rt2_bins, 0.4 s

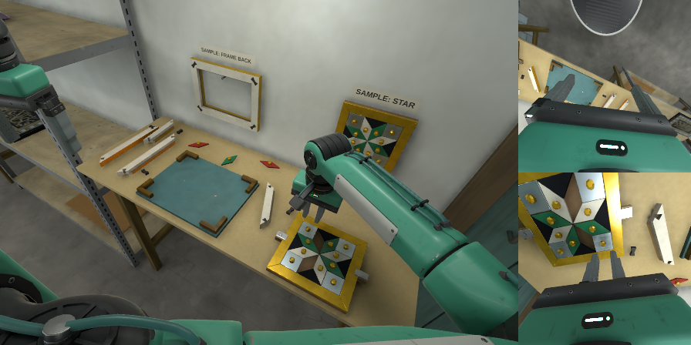R 507 -438 810, 7 -3 -100, 32 95 0, 22. L 356 49 1059, 0 0 -100, 0 100 0, 110. Camera 83 -368 1325, 72 12 -68, 20 -98 4

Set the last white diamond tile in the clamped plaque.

0 199 122 129 123 111 126 205 128 128 128 128 128 128 0
